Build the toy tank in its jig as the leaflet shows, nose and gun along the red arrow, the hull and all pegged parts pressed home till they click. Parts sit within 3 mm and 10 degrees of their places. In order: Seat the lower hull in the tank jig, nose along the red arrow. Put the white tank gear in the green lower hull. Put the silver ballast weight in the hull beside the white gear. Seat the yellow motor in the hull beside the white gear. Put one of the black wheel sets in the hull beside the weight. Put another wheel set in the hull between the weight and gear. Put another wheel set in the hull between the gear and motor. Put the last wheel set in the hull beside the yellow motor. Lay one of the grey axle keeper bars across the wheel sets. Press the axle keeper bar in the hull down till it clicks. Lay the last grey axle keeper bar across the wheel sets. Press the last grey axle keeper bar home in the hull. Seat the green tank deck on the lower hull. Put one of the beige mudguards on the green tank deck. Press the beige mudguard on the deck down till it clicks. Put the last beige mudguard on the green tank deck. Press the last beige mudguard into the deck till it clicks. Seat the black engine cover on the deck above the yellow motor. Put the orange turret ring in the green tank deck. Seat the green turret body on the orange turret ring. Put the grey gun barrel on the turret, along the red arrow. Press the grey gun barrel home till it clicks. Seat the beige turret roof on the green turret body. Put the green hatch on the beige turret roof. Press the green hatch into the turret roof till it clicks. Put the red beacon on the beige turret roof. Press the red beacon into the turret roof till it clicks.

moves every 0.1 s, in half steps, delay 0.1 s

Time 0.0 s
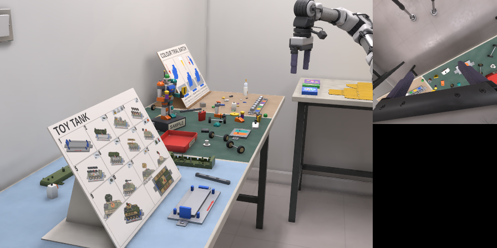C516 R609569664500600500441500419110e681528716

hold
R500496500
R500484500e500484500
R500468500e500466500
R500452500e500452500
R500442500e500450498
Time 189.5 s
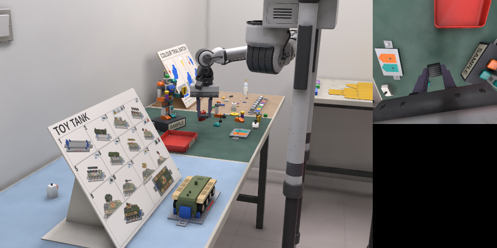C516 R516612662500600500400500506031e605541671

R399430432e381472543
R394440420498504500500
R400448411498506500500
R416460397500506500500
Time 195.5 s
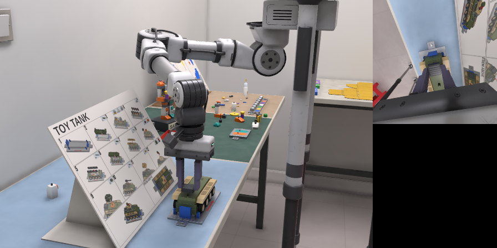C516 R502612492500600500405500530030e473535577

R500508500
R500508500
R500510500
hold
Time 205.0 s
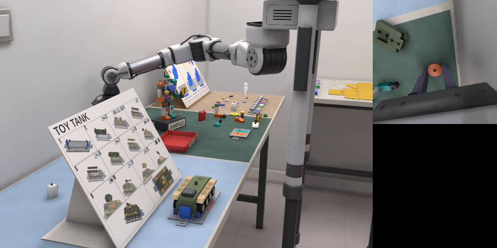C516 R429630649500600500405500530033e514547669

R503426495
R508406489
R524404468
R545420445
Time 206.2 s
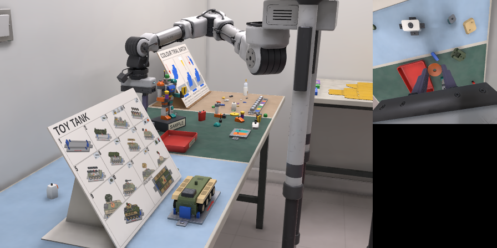C516 R461598608500600500405500530033e525524672

R590474384
R588474382
R584478379
R581486375e417500443
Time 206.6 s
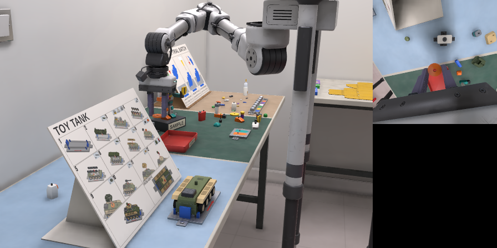C516 R479593586500600500405500531033e519517667

R573496372e396522426
R564506368e385522403
R551520363
R543530360
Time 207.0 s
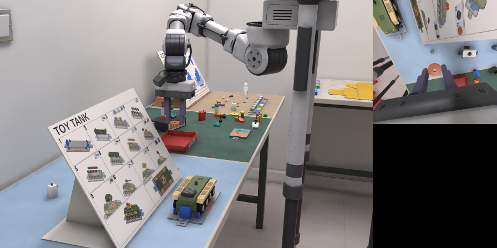C516 R493593560500600500405500531033e500518653

R535538362
R531542362
R529544362
R529542366
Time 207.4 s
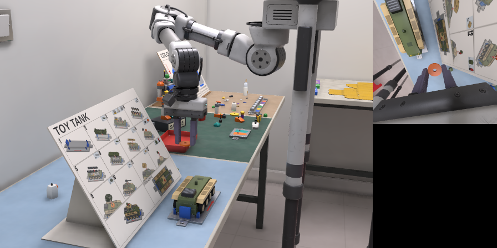C516 R500599537500600500405500530033e481519623

R525536381
R520530402
R514526429
R509524452
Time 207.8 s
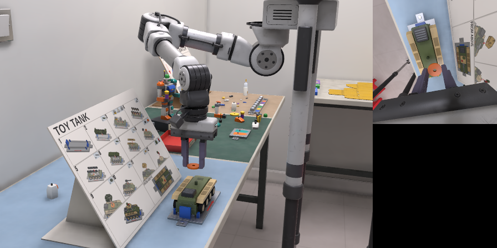C516 R506607511500600500405500530033e474524595

R503520475
R501514490
R500508498
hold
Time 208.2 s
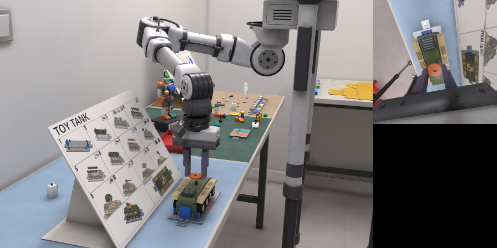C516 R506611507500600500405500530033e473527588

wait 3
R500504500
R502508500
R502510500
R500510500
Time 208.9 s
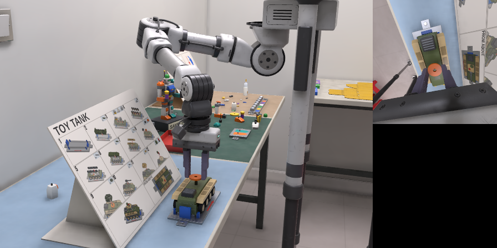C516 R507612507500600500405500530033e473528587

R500510500
R500508500
R500508500
R500506500
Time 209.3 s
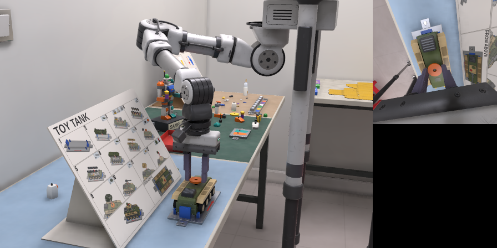C516 R507614507500600500405500530033e473529587

R500506500
hold
hold
hold
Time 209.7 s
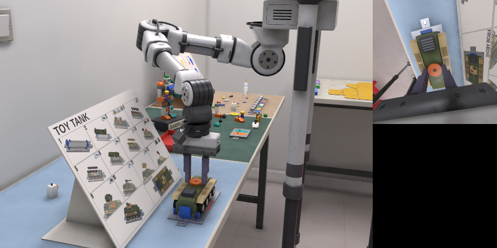C516 R507615507500600500405500530033e473529587

R500506500
R498512500
R500512500
hold
hold
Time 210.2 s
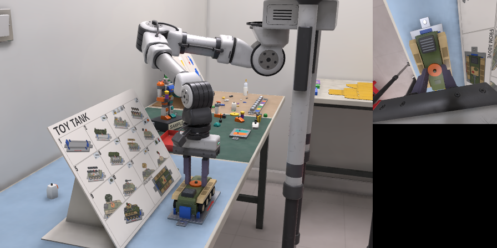C516 R507616507500600500405500530033e473530587

R500502500500500500510
R500502500500500500509
hold
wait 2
R498502500
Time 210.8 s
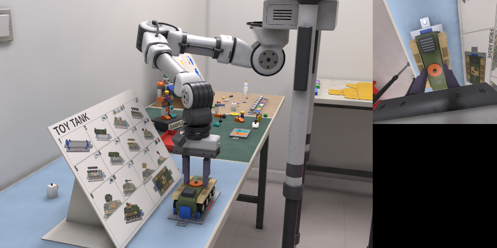C516 R507616507500600500405500530042e473530587

R498492500
R498476500
R499452508500498500518
R496430525500496500500
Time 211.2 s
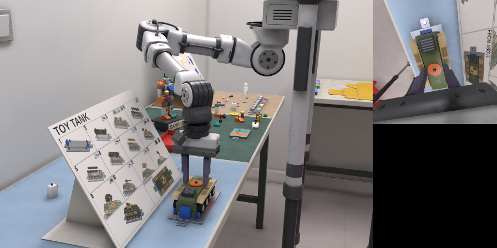C516 R507615507500600500405500530042e473529587

R488426554500490500500
R476440588500484500500
R470458615502480500500e521480634
R466466630502476500500
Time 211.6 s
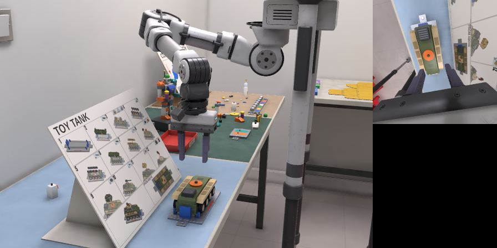C516 R504601516500600499403500524058e475521600

R465468636500476500500
R465468638500476500500
R461474637502476500500
R453480634502474500500
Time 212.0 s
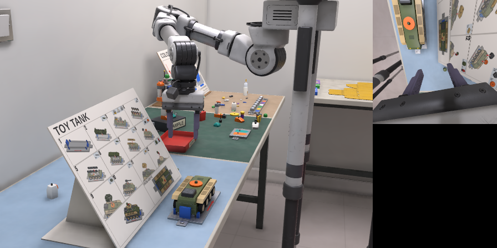C516 R498595539500600499401500511060e485519631

R442490632502474500500
R431502627502474500500
R422514620502474500500
R413524614502474500500
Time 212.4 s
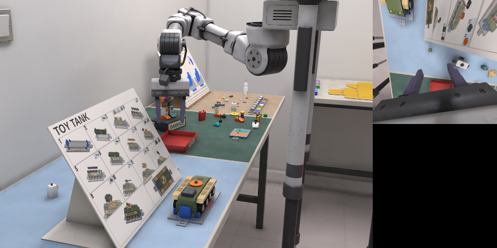C516 R488592565500600499400500493060e503522657

R409530608500476500500
R406534605500476500500
R404536603500476502500
R404536603502474502500
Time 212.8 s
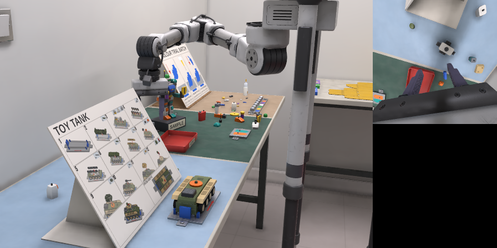C516 R469597590501600499403501474060e515530668

R404536603502476502500
R403536601502476502500
R412538591500478502500
R426540577500480502500
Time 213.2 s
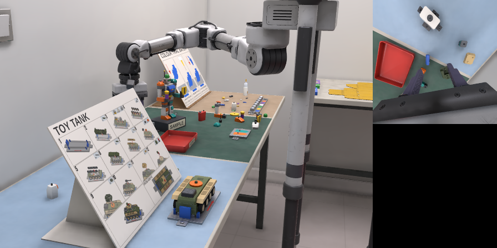C516 R450604610500600500409500458060e517535670

R447542554500486502500
R468544529
R484538512502496500500
R494526503
